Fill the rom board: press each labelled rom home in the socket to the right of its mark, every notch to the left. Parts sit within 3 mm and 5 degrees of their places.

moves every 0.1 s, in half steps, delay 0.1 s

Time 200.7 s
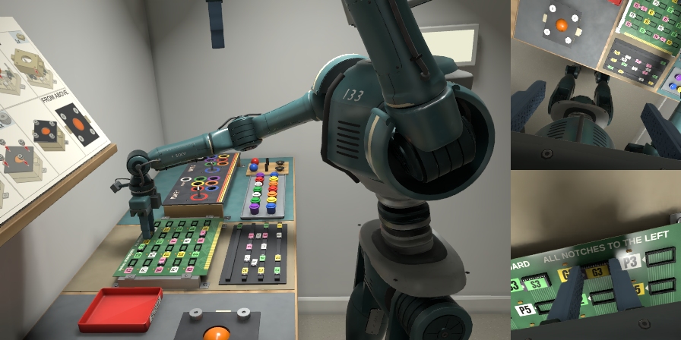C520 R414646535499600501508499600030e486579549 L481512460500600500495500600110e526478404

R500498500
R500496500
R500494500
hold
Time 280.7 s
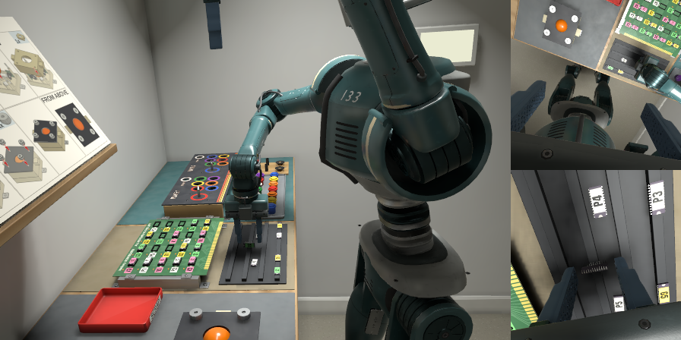C520 R486646518500600507600501491043e509567583 L480513460500600500495500600110e526479404

R500500500538500495500
R502500499540500495500
R502500499540500495500
R500500498540500495500
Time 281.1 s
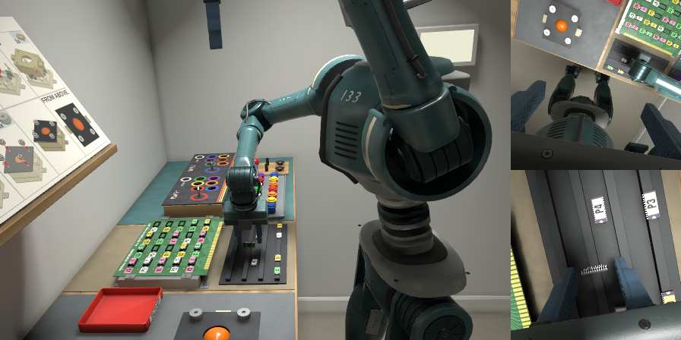C520 R486646517503594535600500491043e497572571 L480513460500600500495500600110e526479404

R500500498538500497500e451502429
R502502499538500497500e448488422
R500502500538500497500e450482416
R500502500536500496500e458486416
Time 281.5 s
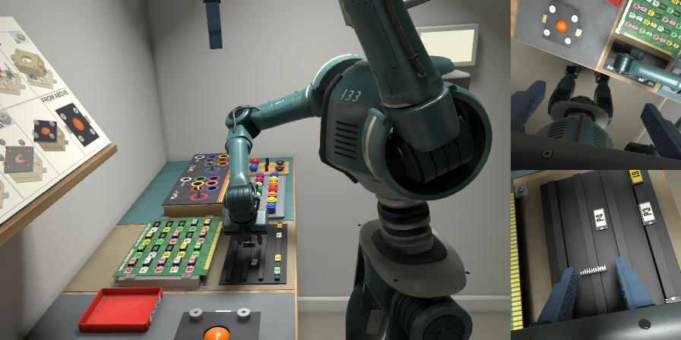C520 R486646517505580560600500491043e487573556 L480513460500600500495500600110e526478404

R500500500523500497500
R500500500
hold
hold
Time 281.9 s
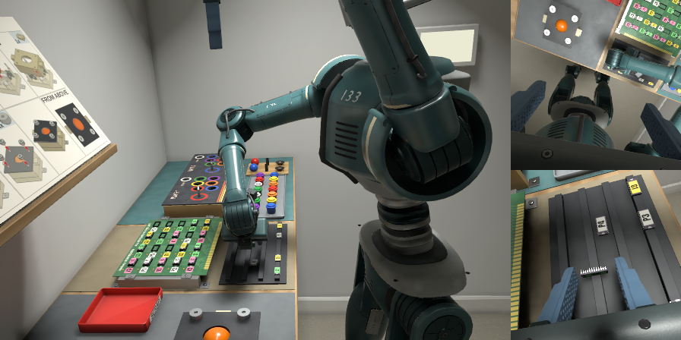C520 R486646517506570571600500491043e481571545 L480513460500600500495500600110e526479404

R498506500e497494495
R496510501e494490490
R496512501e493490488
R498512500e494494488
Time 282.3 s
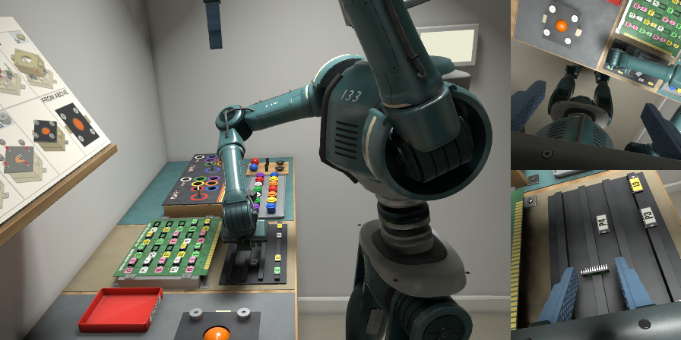C520 R486648518506571571600500491043e481570544 L480513460500600500495500600110e526478404

Re497498493
hold
hold
R500500500500500500471
hold
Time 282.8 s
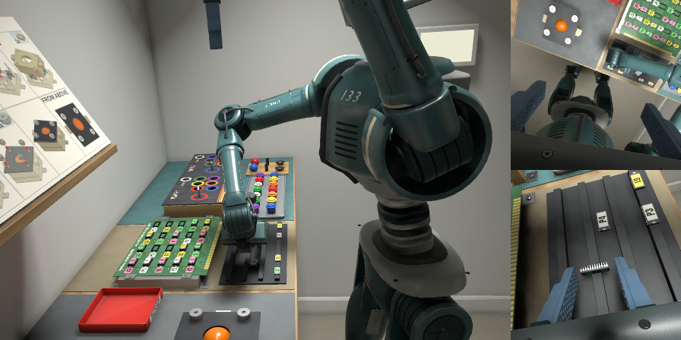C520 R485649517506571570600500491043e480569542 L480513460500600500495500600110e526479404

hold
hold
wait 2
R500498500
R500490500
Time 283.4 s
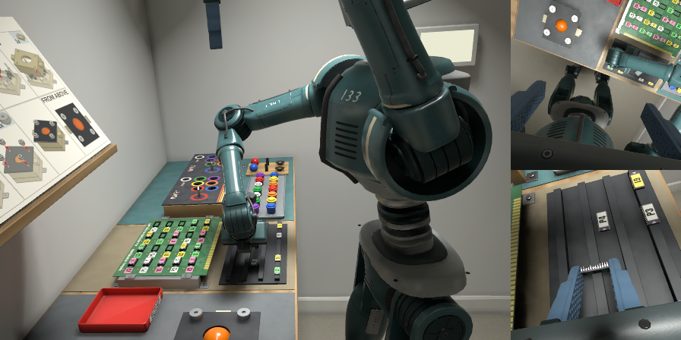C520 R485649517506571571600500491030e480569542 L480513460500600500495500600110e526479404

R500488500491500502500
R500492500477500503500
R500496500464500504500
R500498500460500503500
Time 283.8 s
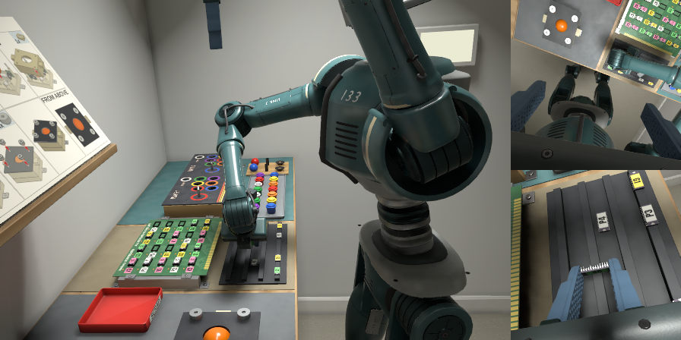C520 R485647517505576565600500491030e481567547 L480513460500600500495500600110e526479404

R500498500460500503500
R500498498460500503500
R499498498460500505500
R500500500462500505500
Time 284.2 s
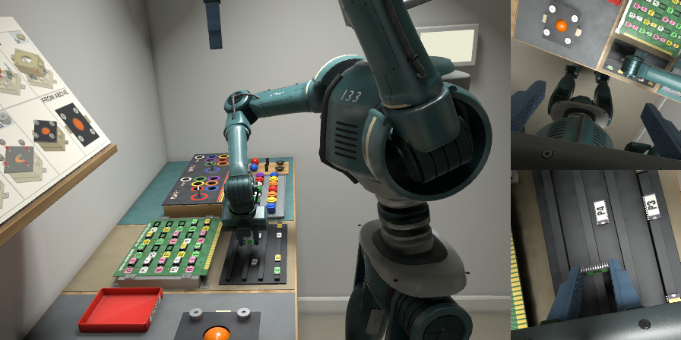C520 R486647517504591541600500491030e488562562 L480513460500600500495500600110e526479404

R500500500462500503500
R500500498460500503500
R500500498460500503500
R500500500462500505500
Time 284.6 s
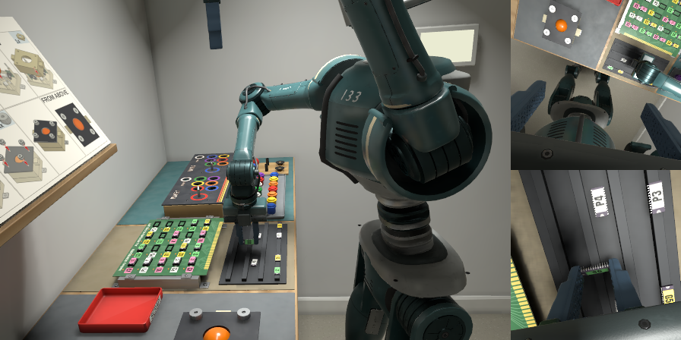C520 R486647517501599514600500491030e499560576 L480513460500600500495500600110e526479404

R500500500462500505500
R500502500462502503500
R500502500460500503500
R500504500460500503500
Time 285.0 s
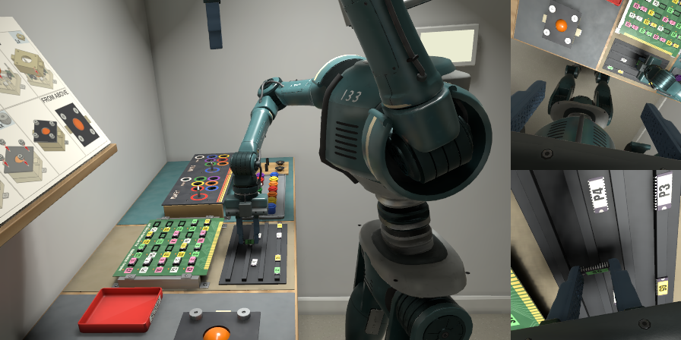C520 R486647517499599486600500491030e513559587 L480513460500600500495500600110e526479404

R500502500460500505500
R500502498460500505500
R500502500460500505500
R500504500462500503500
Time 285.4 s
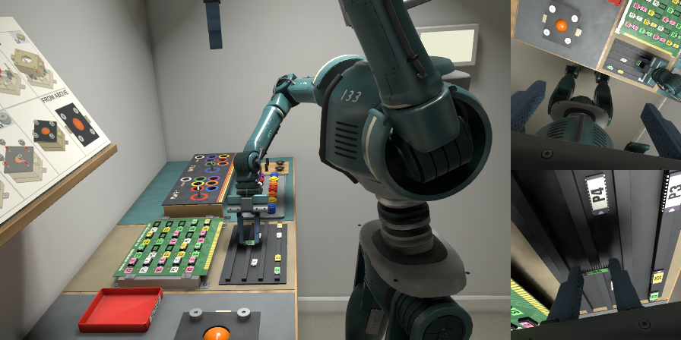C520 R486647517497591458600500491030e524558593 L480513460500600500495500600110e526479404

R500504500462500503500
R500504500462500505500
R498504500470500505500
R498508500483500502500
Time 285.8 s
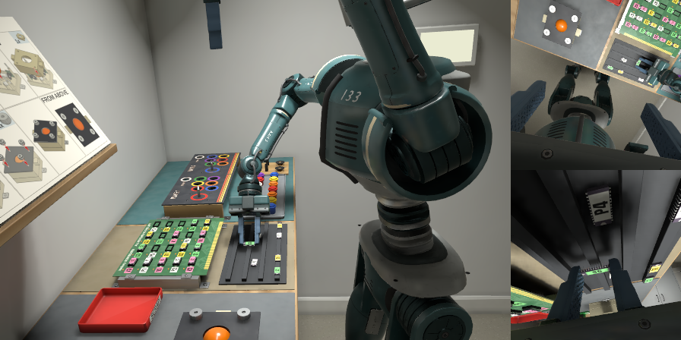C520 R486648516494576435600499491030e530559595 L480513460500600500495500600110e526479404

R500510498
R500508498
R500506500502500500512
R500504500
